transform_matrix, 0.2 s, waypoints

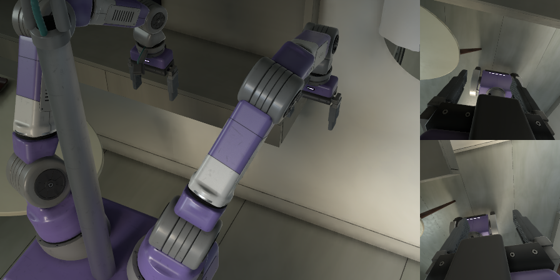R 498 -260 835, 0 0 -100, 0 -100 0, 94. L 448 138 817, 0 0 -100, 0 -100 0, 94. Camera -686 -606 1973, 63 33 -71, 44 -90 -2
right matrix: 1.000 0.000 0.001 0.498 0.000 -1.000 0.000 -0.260 0.001 0.000 -1.000 0.835; gripper: 0.094
left matrix: 1.000 0.000 0.001 0.448 0.000 -1.000 0.000 0.138 0.001 0.000 -1.000 0.817; gripper: 0.094

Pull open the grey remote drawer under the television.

right matrix: 1.000 0.000 0.000 0.498 0.000 -1.000 0.000 -0.261 0.000 0.000 -1.000 0.834
left matrix: 0.998 -0.036 0.058 0.453 -0.034 -0.999 -0.025 0.140 0.059 0.023 -0.998 0.802; gripper: 0.070
